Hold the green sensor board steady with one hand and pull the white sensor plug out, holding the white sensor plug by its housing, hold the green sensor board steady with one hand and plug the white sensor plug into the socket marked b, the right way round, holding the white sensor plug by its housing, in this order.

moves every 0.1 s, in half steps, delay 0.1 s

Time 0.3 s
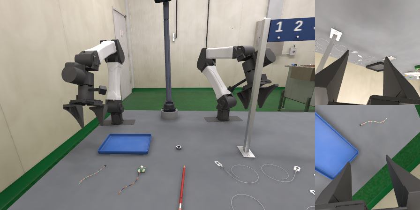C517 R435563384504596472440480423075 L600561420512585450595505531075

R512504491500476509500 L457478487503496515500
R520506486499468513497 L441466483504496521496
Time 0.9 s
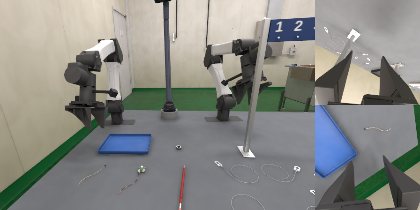C517 R439564382501596472465474410063 L586554417498588453592521534061

R522504485497458517500 L422470492516492525500
R521502487496458519497 L420474496517492523495
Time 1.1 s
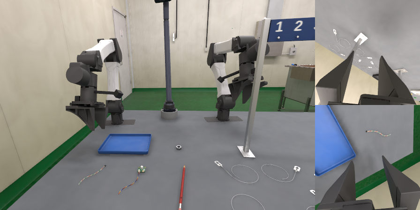C517 R441565381500596472479472406060 L579552416491590457589526537055

R520500489496458519500 L417478501517494523500
R519498490496458519496 L413480508517494523493
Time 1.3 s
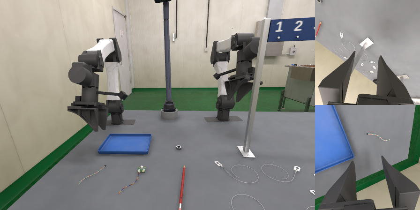C517 R443565381498596471492471405057 L572550415486591461586530540050

R519498488495458518500 L413482511519494523500
R520500489495458518497 L415486512520494521493
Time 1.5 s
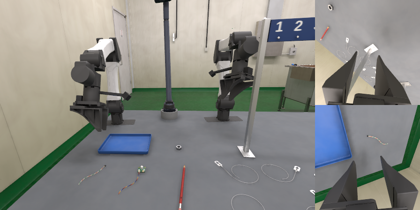C517 R445565380497595470505470405053 L565548416480592465583534543043

R520500489496456519500 L415492512523494520500
R520500489496456519496 L412496512523494520492
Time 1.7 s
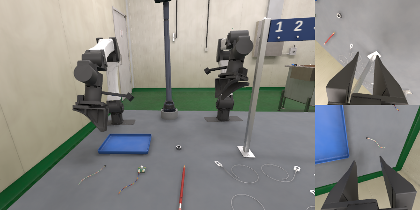C517 R446565379496595468519469407050 L558547417475592470580537547036

R520500486496458519500 L412498510525494521500
R522502485496458519497 L414498502522494522496
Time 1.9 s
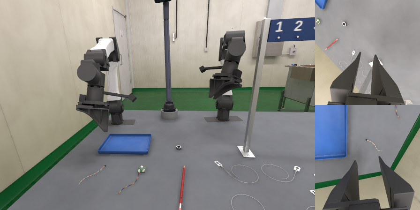C517 R448565379495594467533470410046 L550547418470593477577538551028

R523504483496458519500 L416498494522494522500
R526504483496456519500 L418496486522494522500
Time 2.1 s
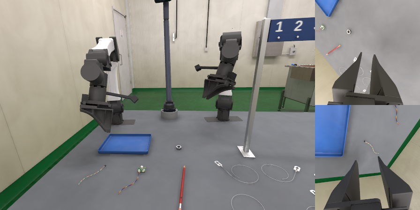C517 R450566378495594466545471415043 L543547418465592482574539555024

R526506483497458517500 L423494477524494523500
R530508480497458517500 L426494469523494525500
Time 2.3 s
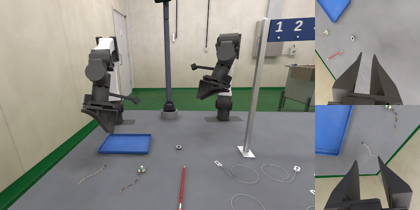C517 R452566377494593464557474422043 L537547417459591488571540559024

R531510481497458517500 L426494465521494524500
R532512479496456519500 L428494461521494524497
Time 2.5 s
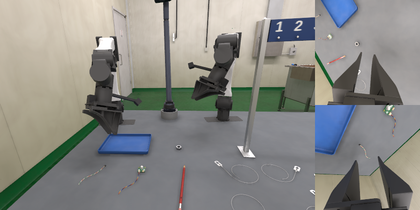C517 R454567375494593463567476430043 L530547414453588493566540563024

R535514479496456519500 L429494455521494524497
R539516476497456517500 L433496448521494524500
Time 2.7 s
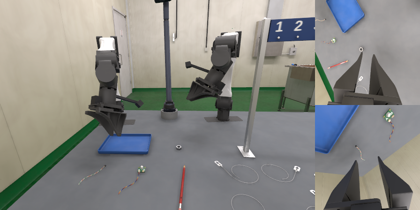C517 R457568374494592462577480440043 L524546411447585498562541567021

R543520476497458517500 L442496453520496521500
R547522474497458517500 L454496464516498516500
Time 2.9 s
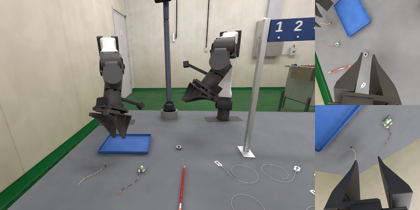C517 R460569372495592460585483450043 L519546406442581502558540570021

R551528476497458517500 L469496478510498510500
R553530475497456517500
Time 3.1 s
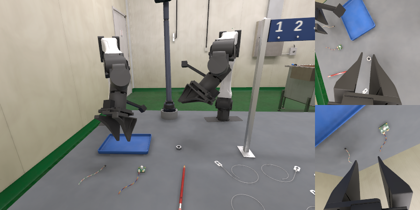C517 R464571370495591459591487461043 L515546404438578505556540573021

R555536476497456517500
R558538475496456516500
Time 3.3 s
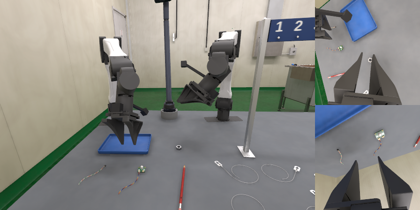C517 R469574369496591458596492474043 L515546403437578505555539573021

R553536480497462514500
R544528484499470511500
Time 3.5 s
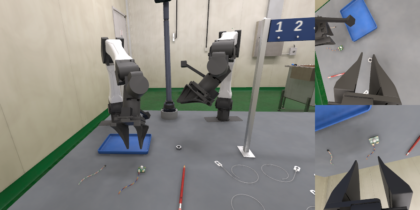C517 R473577367497590457599496486043 L515546403437578505555539573021

R529518489499482506500
R516510493
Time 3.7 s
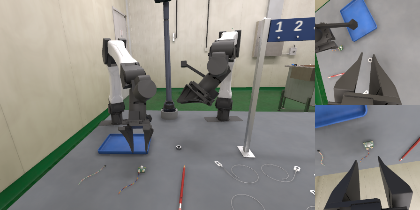C517 R477580366499590457600499494043 L515546403437578505555539573021

R507504495499496502500
hold
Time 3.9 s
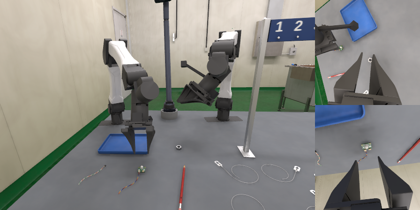C517 R478581366499590457600500496043 L515546403437578505555539573021

hold
R503502495
R504510493502500501500
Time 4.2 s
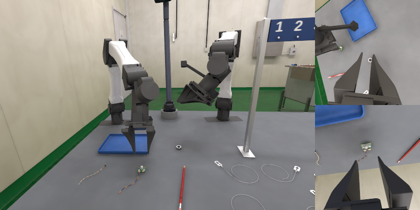C517 R478581366499590457600500496043 L515546403437578505555539573021

R505522491504500500500
R502536488507500499500
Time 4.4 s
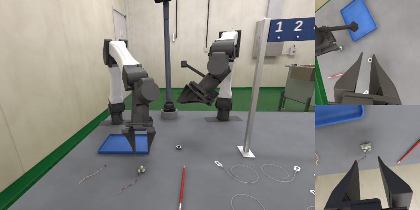C517 R478581365498590457600500496043 L515546403437578505555539573021

R501546487509500500500
R498542487509500500500
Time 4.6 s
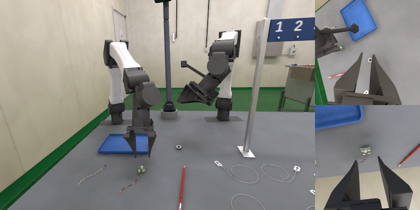C517 R478585364498592460600500496043 L515546403437578505555539573021

R497532489507502499500
R499518490
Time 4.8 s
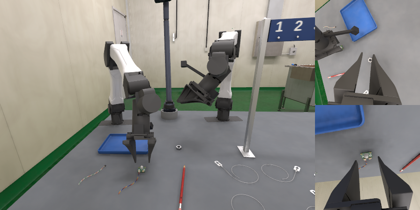C517 R478588364498593463600501496043 L515546403437578505555539573021

hold
R501502494500500500500
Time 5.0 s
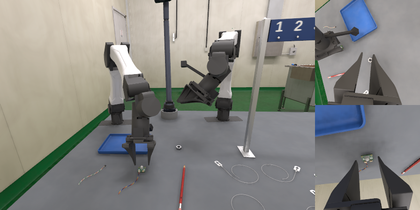C517 R477590363498593464600501496043 L515546403437578505555539573021

hold
R500502496
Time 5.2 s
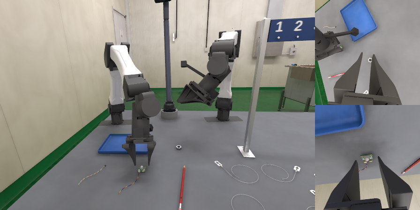C517 R478590363498593464600501496043 L515546403437578505555539573021

hold
R497504498500500500495
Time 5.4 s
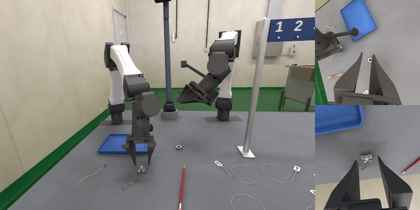C517 R478590363498593463600501496043 L515546403437578505555539573021

R499508497501500498500
R501516498503500499496
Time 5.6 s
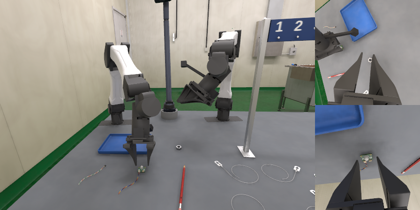C517 R478590363498593463600501496038 L515546403437578505555539573021

R498520499503500499500
R497518498503500499497
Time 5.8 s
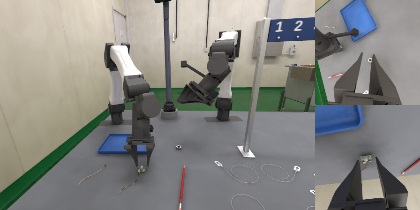C517 R478591363498593464600500496034 L515546403437578505555539573021

R497514498
R498510499500500500500
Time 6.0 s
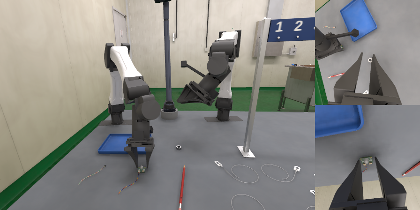C517 R478592362498593464600500496031 L515546403437578505555539573021

hold
hold
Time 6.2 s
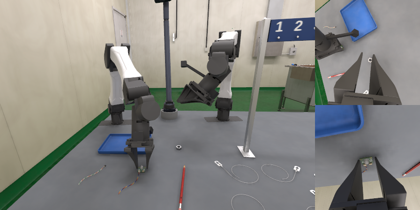C517 R478592362499593464600500496031 L515546403437578505555539573021

hold
R497508501502500501469
hold
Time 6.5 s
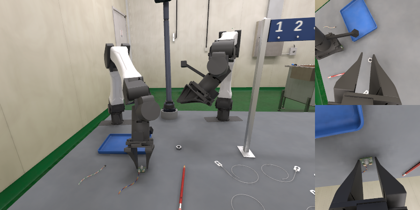C517 R478592362499593464600500496031 L515546403437578505555539573021

hold
hold
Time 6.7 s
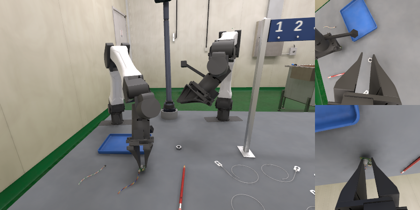C517 R478590361500593462600499496017 L515546403437578505555539573021

hold
hold
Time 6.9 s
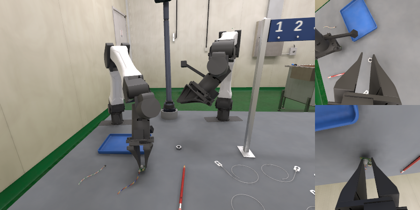C517 R478590361499593462600499496017 L515546403437578505555539573021

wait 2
R492516509505500503510
R492510509505500503521
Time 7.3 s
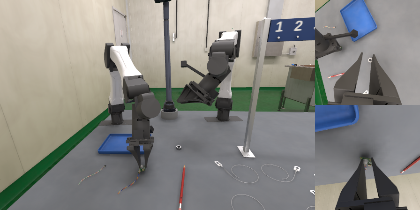C517 R478591361499593462600499496017 L515546403437578505555539573021

R491506511
R492502509
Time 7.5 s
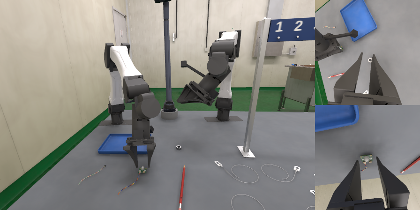C517 R478590361499593463600499496038 L515546403437578505555539573021

R494498506
R496494502
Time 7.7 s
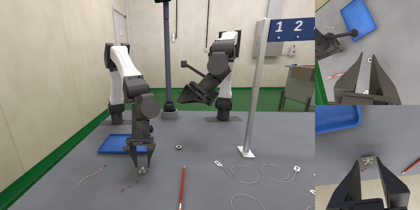C517 R478591362499593464600500496038 L515546403437578505555539573021

hold
R498494496498500499503
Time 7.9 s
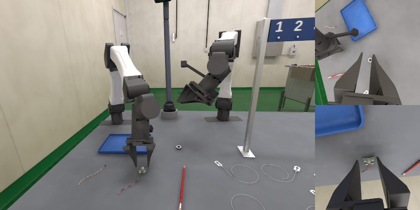C517 R478591363498594465600500496038 L515546403437578505555539573021

hold
hold
hold
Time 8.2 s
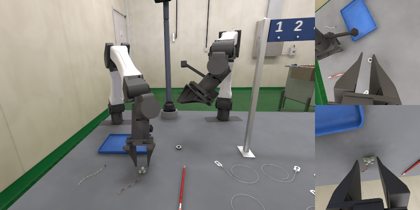C517 R478590363499594465600500496038 L515546403437578505555539573021

R499494497500500500503
hold
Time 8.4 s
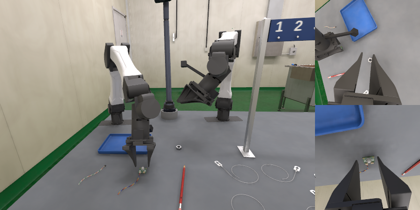C517 R478591363498594465600500496041 L515546403437578505555539573021

R499494497
R499496497
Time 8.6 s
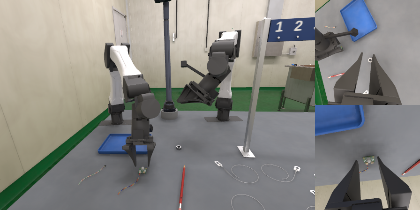C517 R478590363498594465600500496041 L515546403437578505555539573021

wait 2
R502502492497506501497
R505508487497512501500
R503516486497512501495
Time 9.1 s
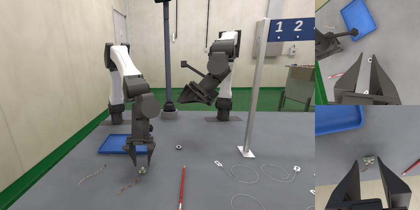C517 R478590363498594465600500495039 L515546403437578505555539573021

R502520492
R502518497500502500500
